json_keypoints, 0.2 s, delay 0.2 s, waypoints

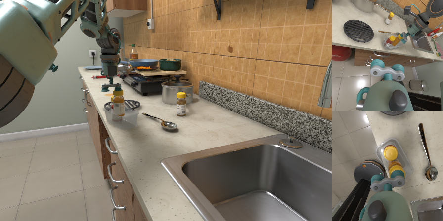R 616 -59 144, -2 0 -100, 69 -73 -2, 0. L 601 206 220, 19 -78 -59, -84 -45 32, 40. Camera -101 -570 334, 88 36 -30, 37 -93 0
{"right": {"points": [618.5, -59.4, 264.2, 608.9, -52.0, 144.4, 622.6, -66.5, 144.1]}, "left": {"points": [577.4, 299.8, 291.0, 575.5, 192.5, 229.4, 625.8, 219.3, 210.4]}}

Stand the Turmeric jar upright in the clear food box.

{"right": {"points": [617.5, -60.9, 241.3, 609.2, -52.1, 121.5, 622.9, -66.7, 121.2]}, "left": {"points": [577.4, 299.4, 291.0, 575.4, 192.2, 229.3, 625.7, 218.9, 210.4]}}
